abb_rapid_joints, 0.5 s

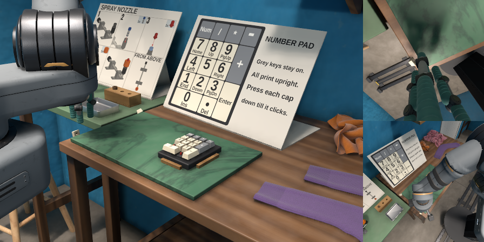R joints 23 -61 29 115 -11 42 24, 468 140 849, -1 -1 -100, 4 -100 1, 32. Torso joints 702. Camera -237 -482 1197, 83 41 -37, 44 -90 1
MoveAbsJ [23.5,-61.0,29.1,115.3,-10.9,41.9,24.5], vmax, fine, tool0;
g_MoveTo 31.6;
Set_torso [702.1];

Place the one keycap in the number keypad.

MoveAbsJ [21.9,-62.7,34.0,110.8,-10.5,40.7,36.9], vmax, fine, tool0;
